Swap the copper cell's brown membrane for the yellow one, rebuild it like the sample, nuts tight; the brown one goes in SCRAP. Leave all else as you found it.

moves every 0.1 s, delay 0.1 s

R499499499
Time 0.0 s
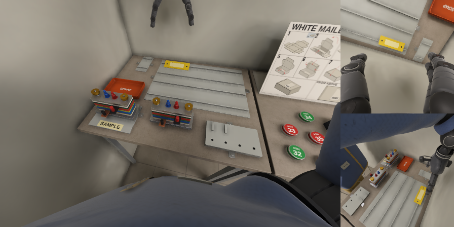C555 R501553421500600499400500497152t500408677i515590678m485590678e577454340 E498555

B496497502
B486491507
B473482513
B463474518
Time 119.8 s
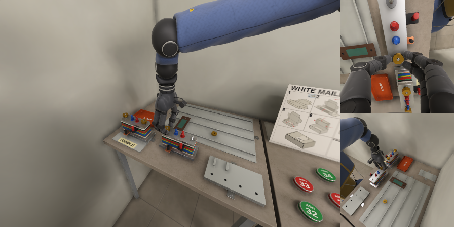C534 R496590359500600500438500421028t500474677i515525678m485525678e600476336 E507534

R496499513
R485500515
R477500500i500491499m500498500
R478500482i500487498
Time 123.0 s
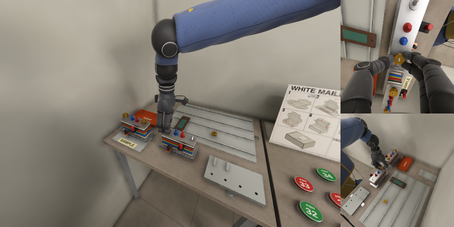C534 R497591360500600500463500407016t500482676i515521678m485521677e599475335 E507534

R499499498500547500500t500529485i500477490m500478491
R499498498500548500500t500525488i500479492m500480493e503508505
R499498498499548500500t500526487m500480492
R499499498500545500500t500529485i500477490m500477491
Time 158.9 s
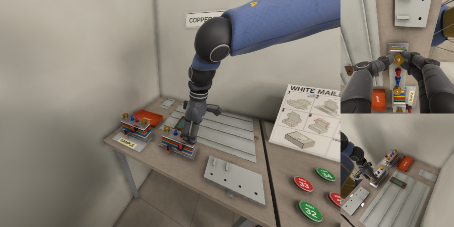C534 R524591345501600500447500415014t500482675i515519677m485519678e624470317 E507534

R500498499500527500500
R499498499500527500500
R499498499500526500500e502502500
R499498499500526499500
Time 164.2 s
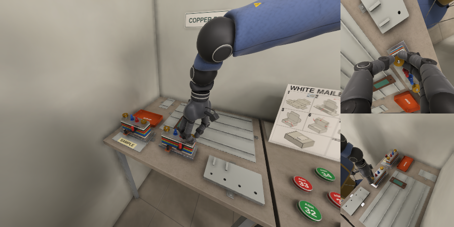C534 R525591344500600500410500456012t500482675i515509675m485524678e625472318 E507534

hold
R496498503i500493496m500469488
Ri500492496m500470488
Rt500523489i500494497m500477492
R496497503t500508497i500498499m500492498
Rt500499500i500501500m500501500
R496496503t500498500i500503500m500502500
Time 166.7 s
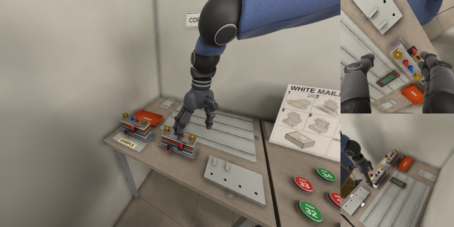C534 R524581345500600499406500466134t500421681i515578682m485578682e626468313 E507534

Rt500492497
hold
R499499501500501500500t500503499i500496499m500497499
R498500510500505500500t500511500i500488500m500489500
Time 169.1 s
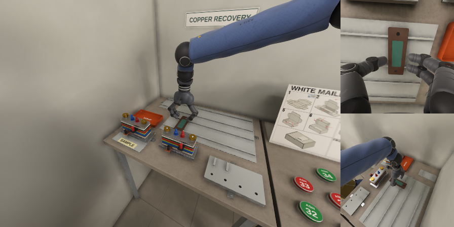C534 R517605395501600500411500546043t500466666i515532661m485532662e605483338 E507534

Rt500497495
R499500499t500499496
R500507499t500500498
R500514499
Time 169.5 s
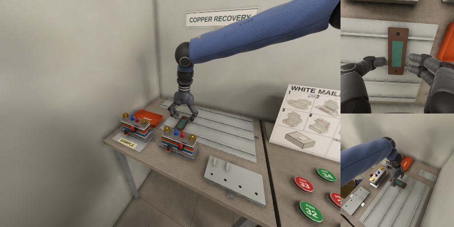C534 R517606395501600500411500546050t500463661i515535661m485535661e605483339 E507534

R500515499
R500512499
R499509499
R499508499500500501500
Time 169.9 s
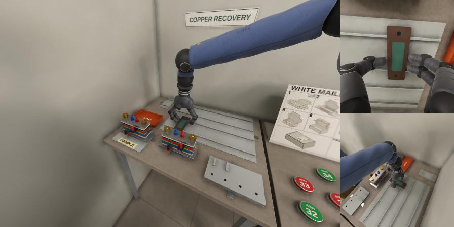C534 R518612395501600500411501546049t500463660i515535661m485535661e605487341 E507534

R499507499
R499506499500500500500e499503502
hold
hold
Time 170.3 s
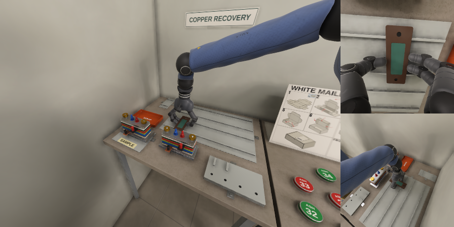C534 R518615395500600500411500546050t500463660i515535661m485536661e605489342 E507534

R499499499
hold
Rt500504499i500496499m500496499
Rt500505499i500500499m500495499
Rt500500499i500501500m500499500
Rt500502499i500498500m500499500
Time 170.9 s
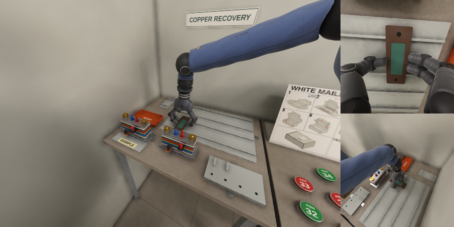C534 R518615395500600500411500546047t500465660i515535661m485534661e605489342 E507534

Rt500502499m500499500
Ri500497499
Ri500498499
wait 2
R499499499m500498499
R499498499i500499500
Rt500503498i500499499
Rt500504498i500498499m500497499
Ri500497499
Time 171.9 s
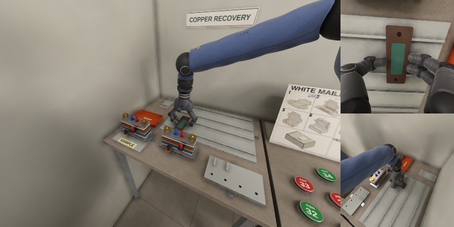C534 R518615395500600500411500546047t500465659i515534660m485534661e605489342 E507534

Rt500505498m500496498
Ri500496499m500495498
R499495500t500506498
R499491500
R499488499t500507497i500495498m500494498
R498487499500499500500
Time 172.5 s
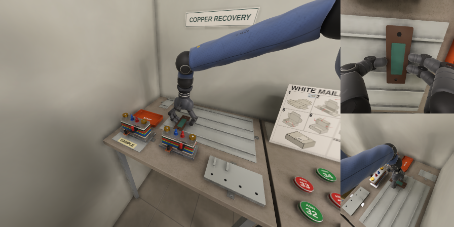C534 R518613395500600500411500546047t500465659i515534660m485534660e605488341 E507534

R493488501500495500500
R486490503501490500500
R474493506501481499500
R464494510502472499500e464491507
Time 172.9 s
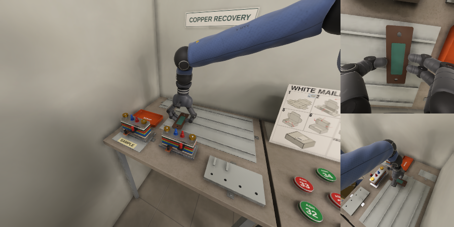C534 R515609396500600500408500539047t500465659i515534660m485534660e603485341 E507534

R454495513502464500500e456489508
R448494514503460500500e453490507
R446493514503458501500e453493506
R446493514503458501500e454495505
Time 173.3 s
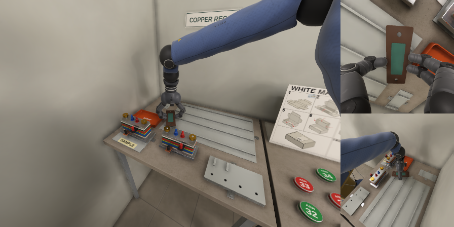C534 R497607401499600502400500491047t500465659i515534660m485534660e585481343 E507534

R447493515503457502500e454495504
R447494515502458502500e455497503
R452495513502462502500e458500502
R459495511502467502500e464501501
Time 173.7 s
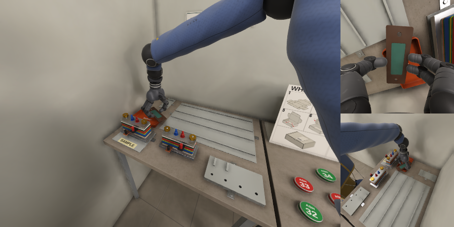C534 R475605408495600503424499434047t500465659i515534660m485534660e564478344 E507534

R470496508501476502500e474501500
R480496505501484502500
R490498502
R497498500501498501500
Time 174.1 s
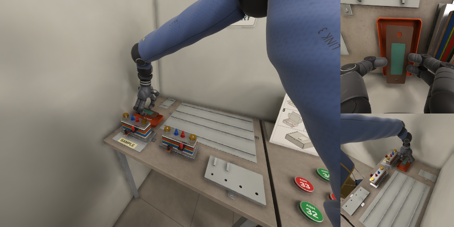C534 R462604412492600502454498411047t500465659i515534660m485534660e552477344 E507534

hold
hold
R502504499501500503500
R504509497503500506500
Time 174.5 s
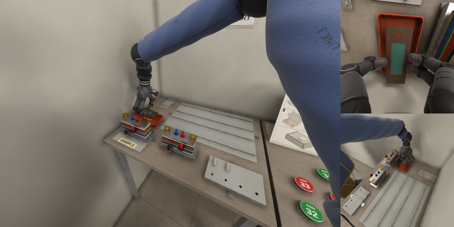C534 R461604412491600502456498410047t500465659i515534660m485534660e552477344 E507534

R506512497504500508500
R504511496503500507500
R502510497502500505500
R499508498501500503500
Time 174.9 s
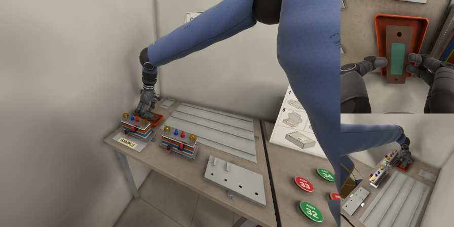C534 R462609411482598506456498410047t500465659i515534660m485534660e564481346 E507534

R499508499501500502500
R499507499
R500504499501500501500
hold
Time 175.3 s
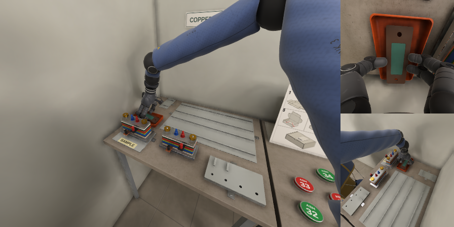C534 R462612411479597508456498410047t500465659i515534660m485534660e567484348 E507534

Rt500508497m500493497
hold
Rt500506498i500496499m500495498
R499499499t500502499i500499499m500498499
Rt500499500i500501500m500501501
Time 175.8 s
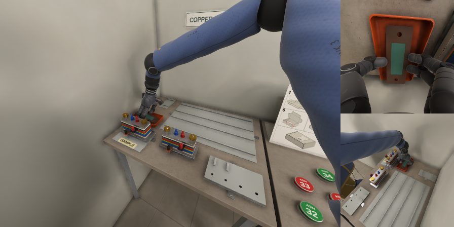C534 R463613411478597508456498410047t500465659i515534660m485534660e568484348 E507534

Rt500498503i500502503m500502504
Rt500496506i500504505m500504506
Rt500498504i500504506
Rt500498502
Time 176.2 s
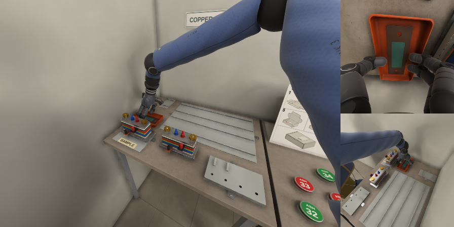C534 R462613411478597509456498410052t500463663i515537664m485537665e568484348 E507534

hold
Rt500499499
Ri500501501
R499499499t500499498
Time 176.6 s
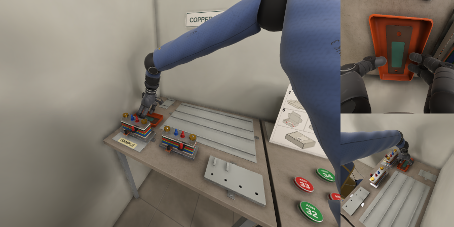C534 R463612411478597508456498410054t500462663i515538666m485538666e568484348 E507534

R499491499t500499501
R499480499500500499500t500499502i500502501e497490494
R499468499499500498500t500499503i500501500e492482489
R498460499498500496500t500499502i500500499
